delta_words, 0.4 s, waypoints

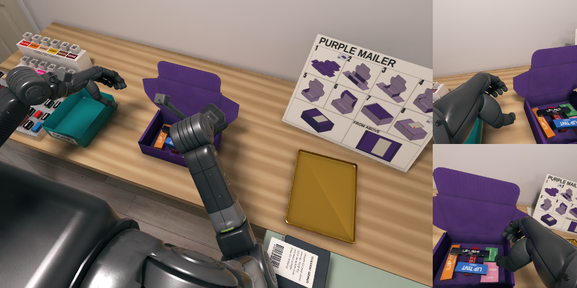R -35 609 479, -25 92 32, 64 -9 77, 44, tips 15 17 124, 21 77 125, 4 76 125, -12 77 122, -27 79 110. L -280 579 570, 58 81 4, -18 18 -97, 52, tips 15 -14 124, 21 -80 125, 4 -81 125, -13 -81 122, -28 -83 109. Base. Camera 754, 1 83 56, 100 -2 0

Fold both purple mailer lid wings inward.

R right 42 up 8 near 2 tipaway 9 cw 10 tipleft 9 open 10t500494500i500506500m501506500r500506500l500506500 L right 18 down 4 away 5 tipnear 4 ccw 15 tipright 8 open 8t501504500i500496500m500495500r500495500l500497500 B500500500
